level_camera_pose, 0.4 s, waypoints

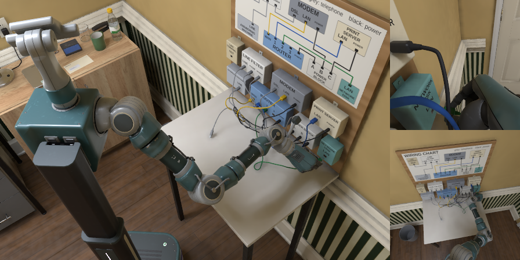R 379 1132 776, 62 72 29, 47 -5 -88, 3, tips 17 33 124, 16 58 126, 7 45 62, -10 43 56, -22 42 51. Base. Camera 1248, -6 76 65, 100 8 0
R595783444562572529547495412003t500500500i500500500m500500500r500500500l500500500 B500500500

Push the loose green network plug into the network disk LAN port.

R596783445562572531551493414000t500510497i502489497m500500501r499500500
